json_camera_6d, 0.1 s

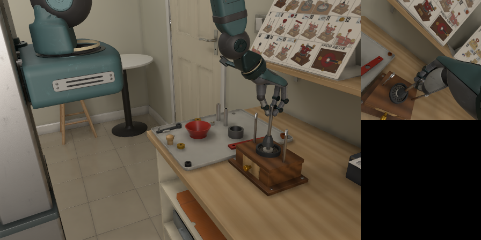R 255 -26 837, 10 90 41, 96 -20 20, 0, tips 15 39 124, 24 53 126, 6 54 125. Base. Camera 525, -4 -92 -40
{"arm": {"position": [0.255, -0.026, 0.837], "rotation": [-0.261, -0.378, 0.888, 0.960, -0.197, 0.198], "gripper": 0.000, "thumb": [0.015, 0.039, 0.124], "index": [0.024, 0.053, 0.126], "middle": [0.006, 0.054, 0.125]}, "base": [0.000, 0.000, 0.000]}

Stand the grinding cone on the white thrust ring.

{"arm": {"position": [0.254, -0.026, 0.837], "rotation": [-0.261, -0.378, 0.888, 0.960, -0.197, 0.198], "gripper": 0.000, "thumb": [0.017, 0.050, 0.120], "index": [0.022, 0.047, 0.123], "middle": [0.006, 0.049, 0.123]}, "base": [0.000, 0.000, 0.000]}
